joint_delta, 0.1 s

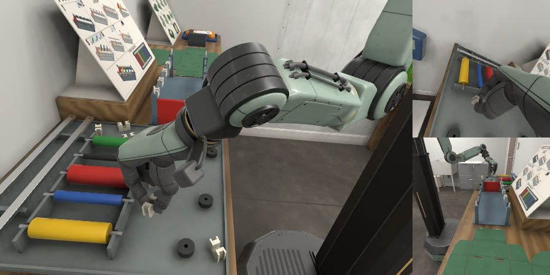R joints -36 9 98 -33 -89 59, 553 221 937, 0 0 -100, 88 -47 0, 0, tips 19 41 148, 22 68 150, 8 53 80, -13 49 72. Torso joints 781. Base. Camera 485 516 1268, -4 -83 -55, -100 0 8

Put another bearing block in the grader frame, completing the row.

R543450604520484424499t502512496i502488496m500500497r500501498 B500500500
